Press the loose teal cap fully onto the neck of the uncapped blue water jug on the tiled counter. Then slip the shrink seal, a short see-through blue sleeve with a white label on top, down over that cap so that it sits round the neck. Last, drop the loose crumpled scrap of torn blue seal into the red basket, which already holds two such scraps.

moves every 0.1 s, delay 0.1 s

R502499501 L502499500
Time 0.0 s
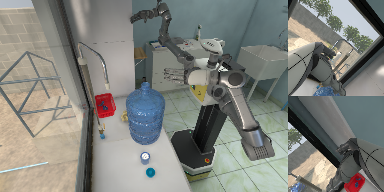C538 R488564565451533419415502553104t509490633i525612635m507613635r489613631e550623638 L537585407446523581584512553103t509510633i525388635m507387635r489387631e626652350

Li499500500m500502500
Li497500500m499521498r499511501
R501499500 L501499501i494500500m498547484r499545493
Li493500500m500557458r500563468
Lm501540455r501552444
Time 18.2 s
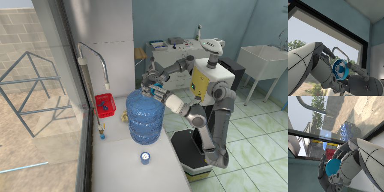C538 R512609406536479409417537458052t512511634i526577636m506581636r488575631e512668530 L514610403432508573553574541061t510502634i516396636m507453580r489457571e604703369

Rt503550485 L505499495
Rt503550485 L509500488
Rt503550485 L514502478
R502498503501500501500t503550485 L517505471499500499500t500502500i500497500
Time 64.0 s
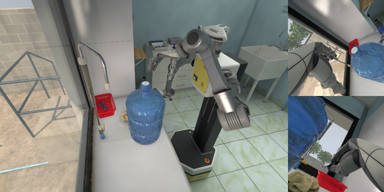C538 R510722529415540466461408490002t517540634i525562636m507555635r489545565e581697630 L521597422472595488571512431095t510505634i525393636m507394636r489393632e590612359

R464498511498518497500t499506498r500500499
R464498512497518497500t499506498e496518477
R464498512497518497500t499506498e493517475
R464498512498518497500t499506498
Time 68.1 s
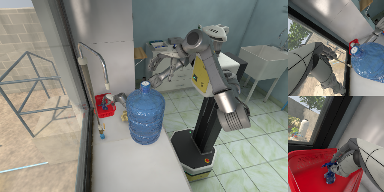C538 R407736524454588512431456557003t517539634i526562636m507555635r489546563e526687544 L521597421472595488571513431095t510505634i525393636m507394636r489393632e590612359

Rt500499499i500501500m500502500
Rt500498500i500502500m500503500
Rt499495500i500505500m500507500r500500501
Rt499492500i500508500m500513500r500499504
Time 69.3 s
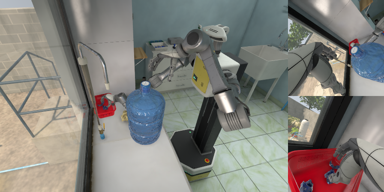C538 R407736524454588512431456557059t512513634i526589636m507587635r489544571e526687544 L521597421472595488571513431095t510505634i525393636m507394636r489393632e590612359

hold
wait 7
R502498502
R502496502
R503490502
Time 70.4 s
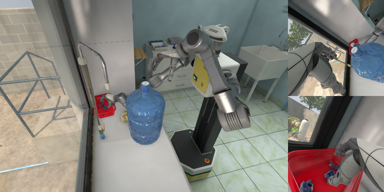C538 R408736524454588512431456557069t512508634i526594636m507593635r489544571e526687544 L521597421472595488571513431095t510505634i525393636m507394636r489393632e590612359

R504482502
R506473502
R507465502
R511463504
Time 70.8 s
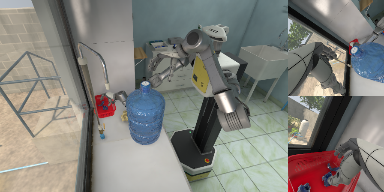C538 R409729524454588512431456557069t512508634i526594636m507593635r489544571e527689548 L521597421472595488571513431095t510505634i525393636m507394636r489393632e590612359

R516465505500500499500
R525468506499499498500e506510520
R534470508499499498500e510514523
R540474509498500497500e513516520
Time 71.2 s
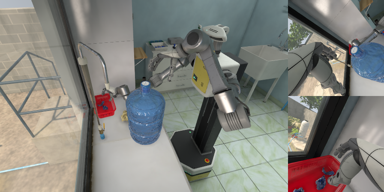C538 R415715526455588511430457556069t512508634i526594636m507594635r489544571e529693556 L521597421472595488571513431095t510505634i525393636m507394636r489393632e590612359

R541475510498500497500
R534480508499500497500
R524486506500500497500
R513492503
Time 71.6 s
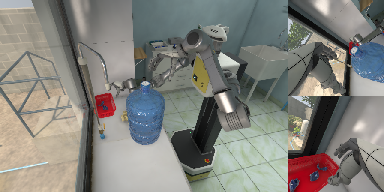C538 R431705529457590508428460557069t512508634i526594636m507594635r489544571e535700564 L521597422472595488571513431095t510505634i525393636m507394636r489393632e590612359

R506497502
hold
hold
hold
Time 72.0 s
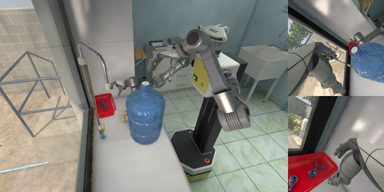C538 R434704529459591509427462557069t512508634i526594636m507594635r489544571e536701564 L521597421472595488571513431095t510505634i525393636m507394636r489393632e590612359

hold
hold
R500499500
hold
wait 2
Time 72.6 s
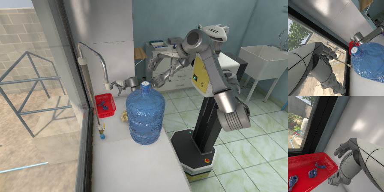C538 R434703529459591509427462557069t512508634i526594636m507594635r489544571e536700564 L521597421472595488571513431095t510505634i525393636m507394636r489393632e590612359

hold
hold
hold
hold
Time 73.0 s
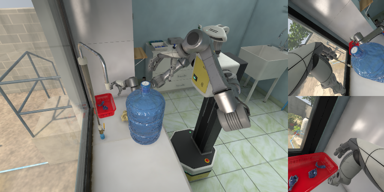C538 R434703529459591509427462557069t512508634i526594636m507594635r489544571e536700564 L521597421472595488571513431095t510505634i525393636m507394636r489393632e590612359

hold
hold
hold
hold
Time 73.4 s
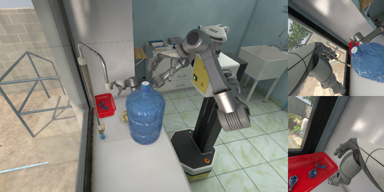C538 R434703529459591509427462557069t512508634i526594636m507594635r489544571e536700564 L521597421472595488571513431095t510505634i525393636m507394636r489393632e590612359

done
